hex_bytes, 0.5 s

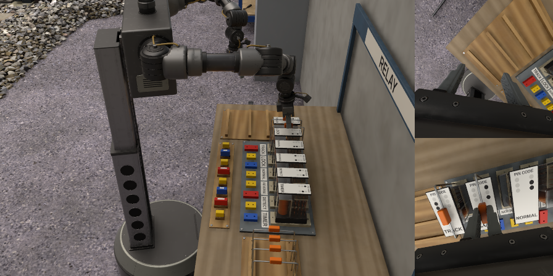R 324 1036 1483, 14 99 -2, -9 0 -100, 13. L 124 989 1879, 9 99 5, 49 0 -87, 71. Base. Camera 1255, -2 60 80, 100 3 0

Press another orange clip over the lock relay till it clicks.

7FE806851800800800FFF8008008008008008005B9800800800
